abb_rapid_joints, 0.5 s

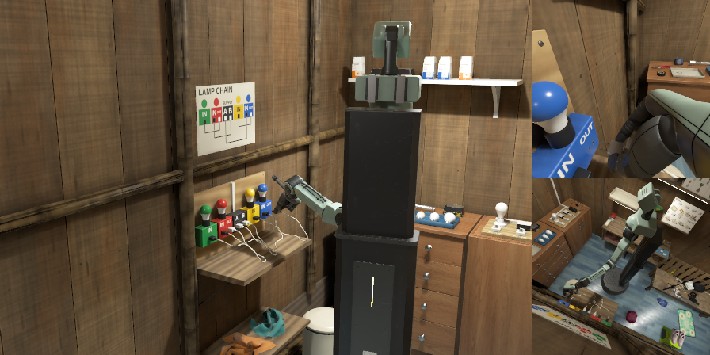R joints -56 20 88 -26 -64 86, 525 540 130, 15 60 -79, 97 -26 0, 9, tips 19 36 149, 21 73 150, 9 54 76, -13 52 68. Torso joints 736. Base. Camera -1783 -185 843, 92 32 -22, 32 -95 0
MoveAbsJ [-55.7,19.5,88.4,-26.4,-64.0,85.7], vmax, fine, tool0;
g_MoveTo 8.7;
Set_thumb [19.4,35.8,148.5];
Set_index [21.0,73.3,150.3];
Set_middle [8.5,53.8,75.9];
Set_ring [-13.3,52.0,67.6];
Set_torso [735.8];
Set_base [0.0,0.0,0.0];

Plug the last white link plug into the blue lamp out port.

MoveAbsJ [-56.3,20.7,85.8,-27.9,-63.3,87.6], vmax, fine, tool0;
g_MoveTo 0.0;
Set_thumb [20.6,50.8,144.3];
Set_index [23.1,59.7,146.0];
Set_middle [8.5,53.1,76.4];
Set_ring [-13.3,51.4,67.9];
